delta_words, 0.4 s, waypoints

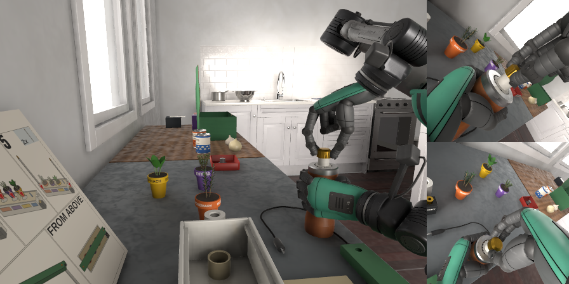R 217 126 526, -5 100 2, -71 -5 70, 20, tips 14 31 124, 24 65 125, 6 66 125, -10 42 56, -22 42 51. L 220 193 572, 11 3 99, 99 1 -12, 9, tips 16 -33 122, 21 -61 124, 4 -53 123, -12 -59 122, -27 -63 109. Base. Camera 299, 0 20 98, 100 1 0

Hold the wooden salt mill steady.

R left 2 away 2 tipaway 1 ccw 34 open 6t500496500i500503500m500503500r500500500l501500500 L left 1 down 2 away 1 tipaway 0 close 9t499484495i500506499m500500500r500499500l500503500 B500500500
